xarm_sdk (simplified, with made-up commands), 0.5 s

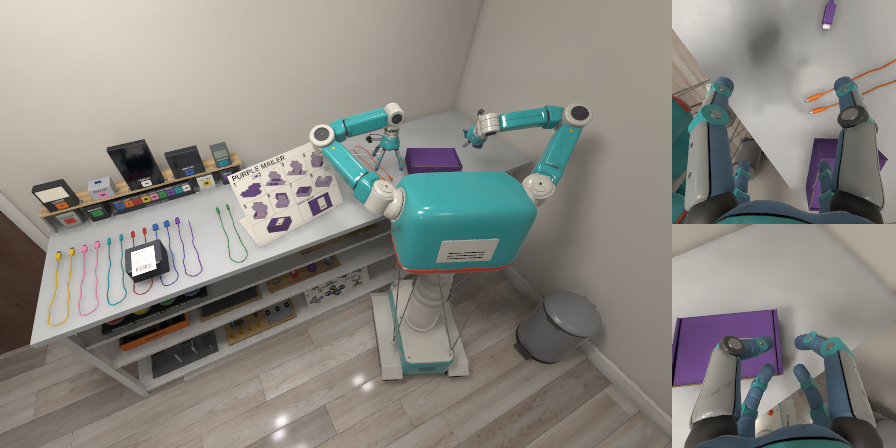R 453 -189 199, 66 -12 -74, -64 -61 -47, 36, tips 0 -24 123, 25 0 123, 0 25 123, -25 0 123. L 367 194 166, -1 0 -100, 73 68 0, 126, tips 0 73 123, 73 0 123, 0 -73 124, -73 0 123. Base. Camera -751 468 973, 68 -3 -73, -5 -100 0
right.set_servo_cartesian([453.2, -188.7, 199.1, -147.4, -28.6, -63.2])
right.set_gripper_position(243)
right.move_thumb(0.0, -24.4, 122.7)
right.move_index(24.7, 0.0, 123.5)
right.move_middle(0.0, 25.0, 123.2)
right.move_ring(-24.9, 0.0, 123.0)
left.set_servo_cartesian([366.5, 194.0, 166.0, -179.8, -0.5, 132.8])
left.set_gripper_position(850)
left.move_thumb(0.0, 73.0, 123.2)
left.move_index(72.9, 0.0, 123.0)
left.move_middle(0.0, -72.6, 123.6)
left.move_ring(-72.6, 0.0, 123.4)
base.move(0.0, 0.0, 0.0)

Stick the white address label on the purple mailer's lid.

right.set_servo_cartesian([451.7, -187.3, 199.6, -147.3, -28.6, -62.7])
right.set_gripper_position(245)
right.move_index(24.6, 0.0, 123.5)
right.move_middle(0.0, 25.7, 123.3)
right.move_ring(-25.5, 0.0, 123.1)
left.set_servo_cartesian([364.6, 194.4, 166.5, -179.9, -0.4, 132.8])
left.move_thumb(0.0, 72.9, 123.3)
left.move_index(72.8, 0.0, 123.1)
left.move_middle(0.0, -72.5, 123.7)
left.move_ring(-72.6, 0.0, 123.5)
base.move(-8.9, -5.7, 6.0)
